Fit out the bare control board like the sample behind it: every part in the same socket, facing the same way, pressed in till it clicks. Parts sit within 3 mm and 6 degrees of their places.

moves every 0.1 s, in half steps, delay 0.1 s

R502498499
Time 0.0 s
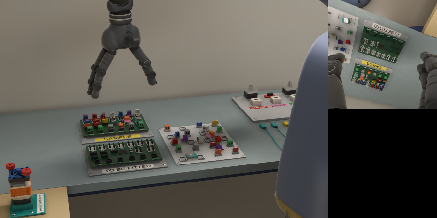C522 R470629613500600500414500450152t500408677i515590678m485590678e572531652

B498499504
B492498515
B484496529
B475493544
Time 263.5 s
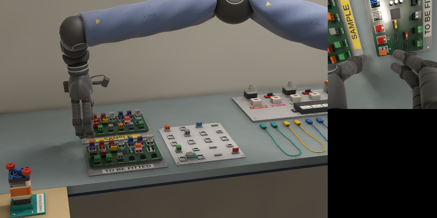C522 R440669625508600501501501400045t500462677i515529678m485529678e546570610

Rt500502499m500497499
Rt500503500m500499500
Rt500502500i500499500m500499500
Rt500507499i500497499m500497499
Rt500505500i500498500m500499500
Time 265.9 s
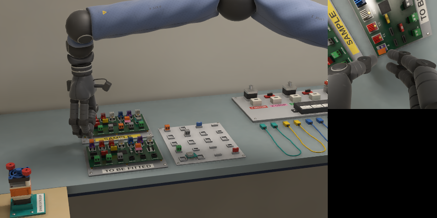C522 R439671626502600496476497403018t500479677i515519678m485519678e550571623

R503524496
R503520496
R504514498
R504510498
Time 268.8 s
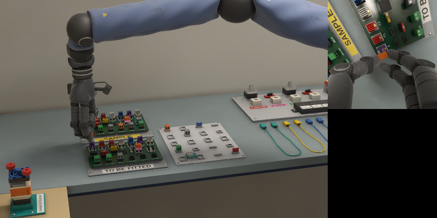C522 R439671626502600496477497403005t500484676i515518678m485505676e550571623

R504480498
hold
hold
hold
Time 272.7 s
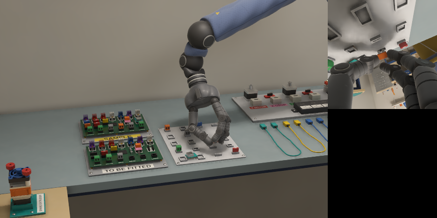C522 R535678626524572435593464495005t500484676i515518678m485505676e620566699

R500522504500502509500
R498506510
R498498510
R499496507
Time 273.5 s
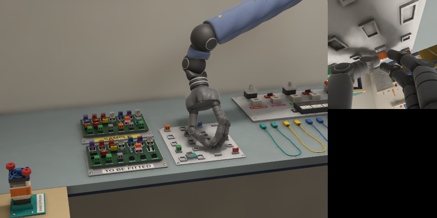C522 R534682630520573435595469494005t500484676i515518678m485505676e622568701

hold
R500498500
hold
R501496497
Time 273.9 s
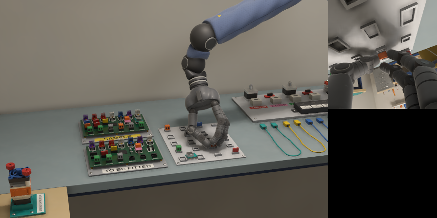C522 R534682630520573435595469494005t500484676i515518678m485505676e622568701

R500490496
R501486497
R502486499
R500488500
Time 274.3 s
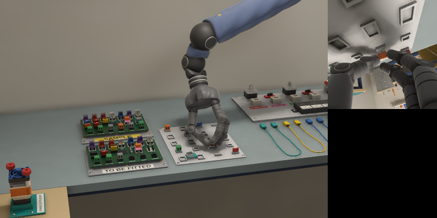C522 R534680630520573435595469494005t500484676i515518678m485505676e623567701

hold
hold
hold
R502498499493500499500t500509496i500488496m500496498
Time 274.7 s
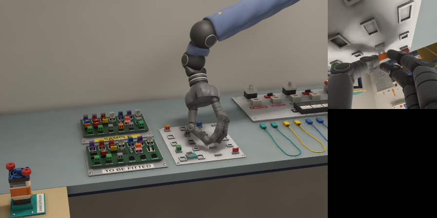C522 R534679631520573435595469494005t500484676i515518678m485505676e623567700

R502500504484502499500t500515494i500483494m500492496
R503502505481504498500t500516493i500483493m500491496
R502502504481504498500i500482493
R500502500487502497500i500481492
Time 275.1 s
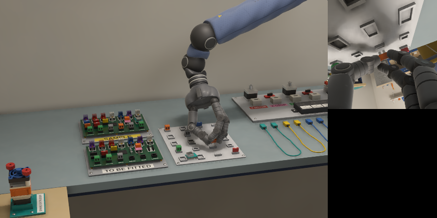C522 R534680631520566428594467496000t500486676i515518678m485499673e625573703

R500502500
R500502496
R501500497
hold
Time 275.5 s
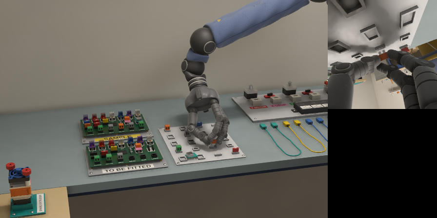C522 R534680632520563425594466497000t500486676i515518678m485499673e625575704

hold
R499500498496500493500
R497502499496498487500
R497504499496498488500
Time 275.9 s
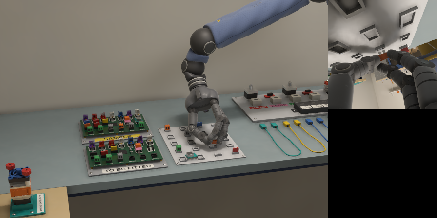C522 R534681632522561424593463498000t500486676i515518678m485498673e621575702

R498502496
R502502499
R502502499
hold
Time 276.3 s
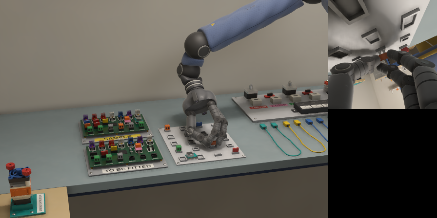C522 R534682632525559424591460499000t500486676i515518678m485498673e620576702

hold
hold
hold
R501500497
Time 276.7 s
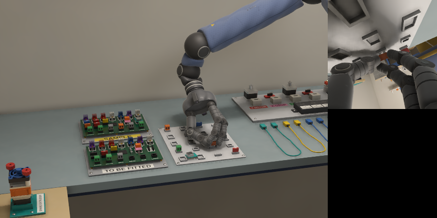C522 R534682632525559424591460499000t500486676i515518678m485498673e619576702

hold
R501502497t500514494i500480491
hold
R501500497
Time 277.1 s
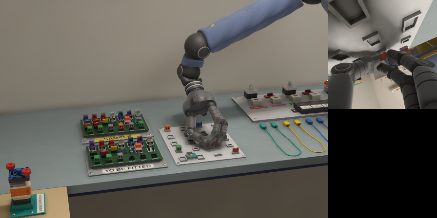C522 R534683632525560424591460499000t500486676i515518678m485498673e619576702

hold
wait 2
Rt500507497i500490496m500498499
Rt500501500i500499500m500499500
Rt500498500i500501500m500502500
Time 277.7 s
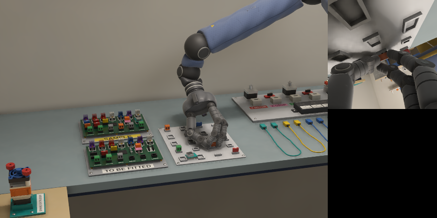C522 R534683632525560424591460499001t500485676i515518678m485498673e619576702

Rt500497500i500502500m500503500
Rt500496500i500503500m500504500
Rt500493501i500505500m500512502
Rt500491501i500506500m500516503
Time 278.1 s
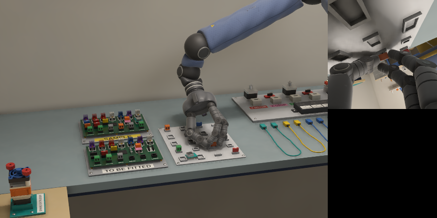C522 R534683632525559424591460499006t500484675i515522678m485502674e619576702

R501498497t500490501i500503500m500516503
Rt500490502i500498500m500511503
Rt500490502i500496500
Rt500491503i500496500m500503501
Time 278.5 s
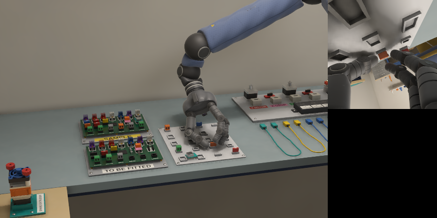C522 R534683632525559424592460499020t500480675i515525678m485518677e619576702

Rt500490503
hold
Rm500501500
R499498498t500490504
R498492501t500489504
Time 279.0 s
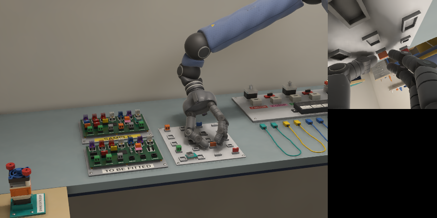C522 R534682632525559424592460499021t500478675i515521678m485521678e619576702

R498482505
R495474509
R496468511t500499501
R496466511t500507498
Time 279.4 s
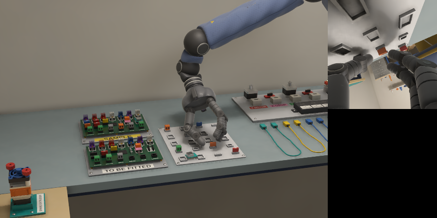C522 R533678634525559424592460499031t500468679i515521678m485521678e620573701

R497474508t500508498
R499486503t500507498
hold
hold
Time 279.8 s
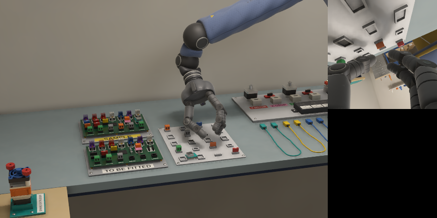C522 R532675636525560424592460499022t500477677i515521678m485521678e620571700

R501490497505510502500t500505500i500496500m500496500
R503482496510522502500t500505500i500495500m500495500e562516532
R508480498517536503500t500505500i500495500e598526545
R508486494523548502500t500505500i500495500m500495500e612534547
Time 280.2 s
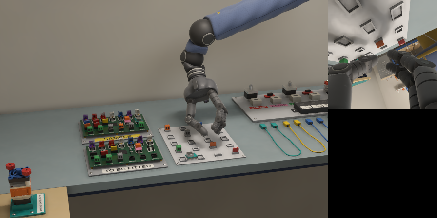C522 R533673636514565425591461483013t500482677i515517678m485517678e632573706

R508490494527558500500t500503499i500498499m500498499e614534542
R507492492530564497500t500509497i500494498m500494498e603524532
R506494490530566492500t500503498i500498499m500498499e579512521
R505496488529566490500t500508497i500494498m500494498e551496508
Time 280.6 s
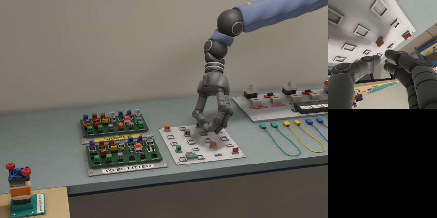C522 R533672635485579441572467439001t500489675i515512677m485513677e652578713

R505494491527566487500t500496502i500501501m500501501e521482498
R505494491525566483500t500502500i500499500m500499500e493472490
R502494490523566480500t500495503i500503502m500503502e465466484
R502498490522566476500t500497501e445458478
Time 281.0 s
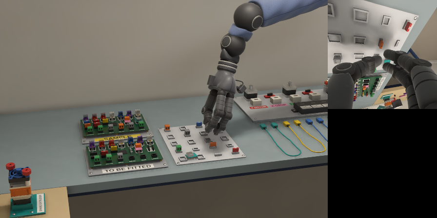C522 R534672634473590467531475408001t500489675i515512677m485512677e652572711

R502496490518566473500e430454470
R502496490515564472500e420454464
R501498493511558472500e422464465
R500498496508552476500
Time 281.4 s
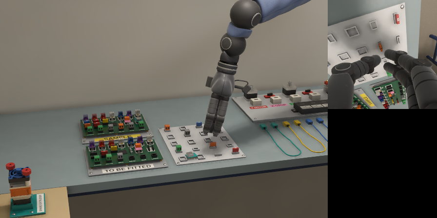C522 R534672634481597487482484403006t500485676i515513678m485514678e637562704

R500502496504540480500
R502506495502528486500
R501508497501514493500
R501506497501504497500
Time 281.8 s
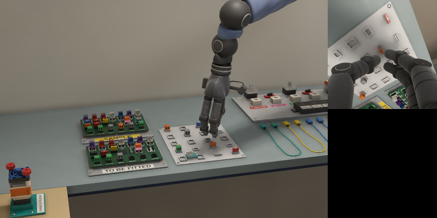C522 R534673633488599492460488409006t500485676i515513678m485514678e629561701

R501502497
hold
hold
hold
R501506497500504500500
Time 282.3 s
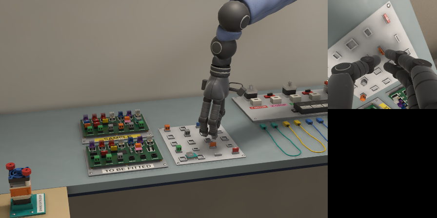C522 R534674633489599493460489409006t500485676i515513678m485514678e629561701

R499516498499506498500e497510504
R499522498499506498500e495512503
R499522498
R501518497
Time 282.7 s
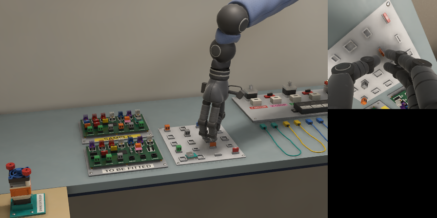C522 R534678633490599492457489411006t500485676i515513678m485514678e627563701

R501514497
R501510497
R501506497
hold
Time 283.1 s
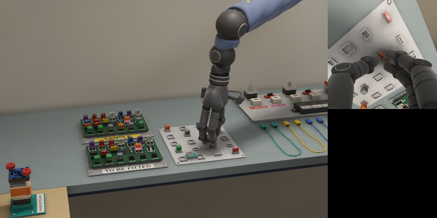C522 R534681633490599492457489411006t500485676i515513678m485514678e626565701

R501498497
Rt500504500i500496500m500496500
Ri500495500m500495500
Rt500504500i500495500m500495500
Ri500499500m500499500
